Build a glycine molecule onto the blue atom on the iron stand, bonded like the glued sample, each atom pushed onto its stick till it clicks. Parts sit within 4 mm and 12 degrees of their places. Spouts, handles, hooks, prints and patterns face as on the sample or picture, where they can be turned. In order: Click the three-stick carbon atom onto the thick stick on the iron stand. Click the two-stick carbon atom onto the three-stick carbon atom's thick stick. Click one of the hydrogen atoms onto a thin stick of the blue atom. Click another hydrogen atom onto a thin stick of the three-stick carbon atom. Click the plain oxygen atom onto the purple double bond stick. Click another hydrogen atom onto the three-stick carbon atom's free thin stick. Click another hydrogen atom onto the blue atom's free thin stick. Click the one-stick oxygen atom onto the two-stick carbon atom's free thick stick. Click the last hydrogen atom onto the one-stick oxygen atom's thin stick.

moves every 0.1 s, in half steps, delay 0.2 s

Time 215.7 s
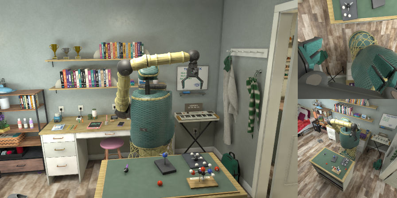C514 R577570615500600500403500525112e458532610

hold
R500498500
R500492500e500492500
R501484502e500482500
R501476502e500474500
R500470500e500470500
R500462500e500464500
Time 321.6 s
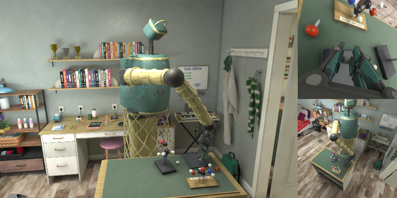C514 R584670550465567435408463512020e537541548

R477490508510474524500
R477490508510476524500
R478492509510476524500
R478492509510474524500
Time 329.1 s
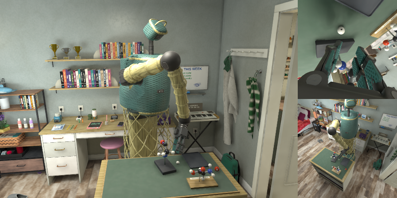C514 R548662557469569434533443425037e530518548

R544496487494530477500
R544498485494530477500
R543498484495528478500
R544498485495528478500
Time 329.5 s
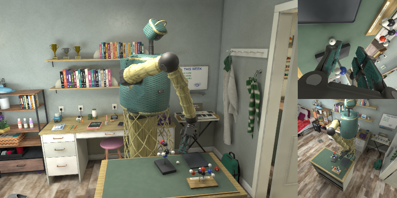C514 R557661555467572439505437423037e528520546

R544498485495528478500
R543500484495530478500
R542500482497530478500
R542500482494528477500
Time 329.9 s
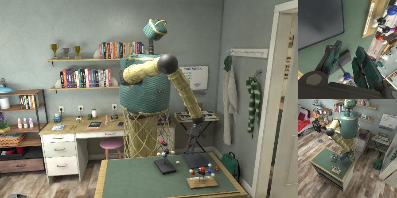C514 R567661551465575444478435427037e526522544

R542500482494528477500
R542500482495528478500
R540502482495530478500
R539502483495530478500
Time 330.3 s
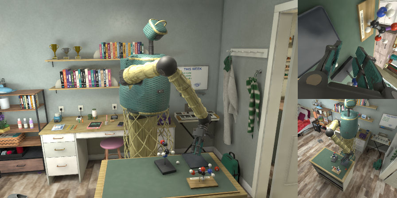C514 R576661547467579448452439437037e525525543

R540502480494528477500
R540504480494528477500
R539506483494530477500
R536504482497530478500
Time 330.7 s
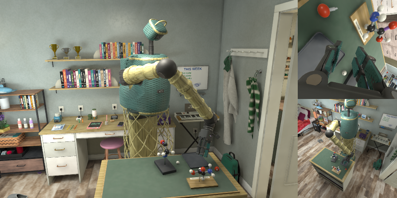C514 R585662543469582453430446453037e524529541

R536504482497528478500
R534506482494528477500e493520492
R533508485494530477500e496522493
R533510485495530478500e498524494
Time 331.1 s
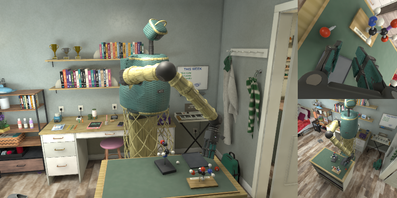C514 R593663539473586456413459472037e523533540

R531510485495528478500
R529510486494528477500
R525512487494528477500
R523514488495528478500
